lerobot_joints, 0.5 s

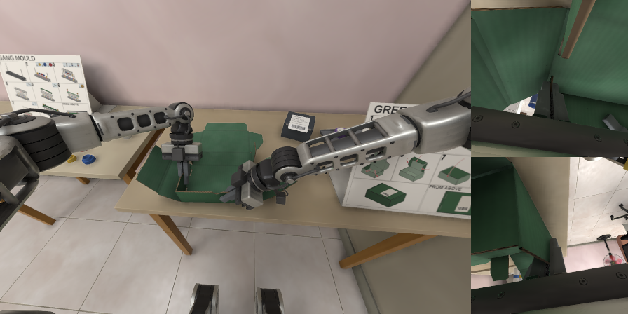R joints 95 27 -122 115 -102 19 1, 355 46 47, 3 67 -74, -100 1 -3, 4. L joints 78 33 -93 75 -76 101 -136, 414 184 35, -52 -1 -86, 1 -100 0, 2. Torso joints 378. Base. Head 3 46. Camera 121 4 453, 70 4 -72, 5 -100 0
{"right_j1.pos": 94.9, "right_j2.pos": 27.1, "right_j3.pos": -122.4, "right_j4.pos": 114.7, "right_j5.pos": -102.0, "right_j6.pos": 18.8, "right_j7.pos": 1.1, "right_grip.pos": 4, "left_j1.pos": 78.0, "left_j2.pos": 32.7, "left_j3.pos": -93.4, "left_j4.pos": 75.5, "left_j5.pos": -75.8, "left_j6.pos": 100.5, "left_j7.pos": -135.9, "left_grip.pos": 2, "t1.pos": 378.4, "forward.pos": 0.0, "left.pos": 0.0, "turn_left.pos": 0.0, "pan.pos": 2.9, "tilt.pos": 45.8}

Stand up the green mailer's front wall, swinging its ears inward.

{"right_j1.pos": 95.0, "right_j2.pos": 26.9, "right_j3.pos": -122.6, "right_j4.pos": 114.3, "right_j5.pos": -97.2, "right_j6.pos": 18.6, "right_j7.pos": -2.2, "right_grip.pos": 0, "left_j1.pos": 78.4, "left_j2.pos": 33.0, "left_j3.pos": -93.8, "left_j4.pos": 76.3, "left_j5.pos": -76.1, "left_j6.pos": 99.7, "left_j7.pos": -135.5, "left_grip.pos": 33, "t1.pos": 378.5, "forward.pos": 0.0, "left.pos": 0.0, "turn_left.pos": 0.0, "pan.pos": 3.0, "tilt.pos": 45.7}
